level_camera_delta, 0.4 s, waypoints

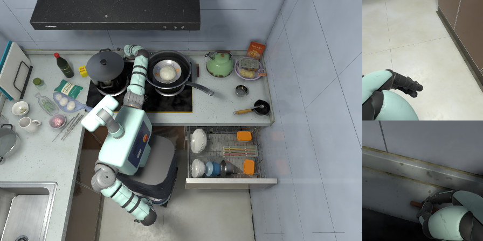R -447 1556 1243, -53 79 -31, 18 46 87, 0, tips 27 66 79, 24 92 102, 5 33 54. L -318 1812 129, -56 78 28, -16 -43 89, 81, tips 13 10 103, 18 -89 104, 3 -89 105. Base. Camera 2390, 0 91 42, 100 0 0

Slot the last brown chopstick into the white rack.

R509487503502498497500t500500500i501500499m500500500 L500500500
